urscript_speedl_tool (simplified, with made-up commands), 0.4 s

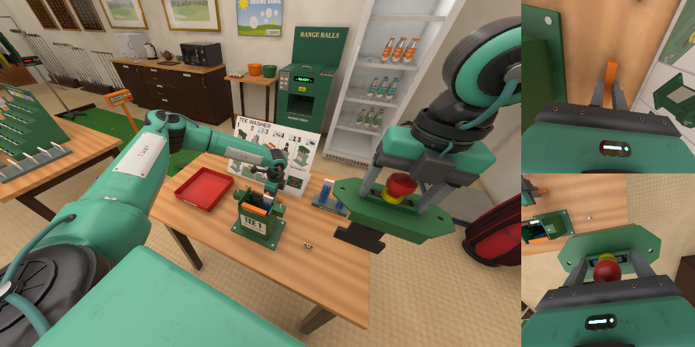R 238 244 205, 0 100 0, 90 0 -43, 80. L 57 610 515, -1 100 -1, 44 1 90, 15. Base. Head 26 42. Camera 638, 0 67 74, 100 0 0

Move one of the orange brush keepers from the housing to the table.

right: speedl(in_tool([0.000, 0.000, 0.000, 0.00, 0.00, 0.00]), a=5)
right: rq_move(93)
left: speedl(in_tool([-0.001, 0.002, 0.023, 0.00, 0.00, 0.00]), a=5)
left: rq_move(255)
set_base([0.000, 0.000, 0.000])
set_head([0.00, 0.00])
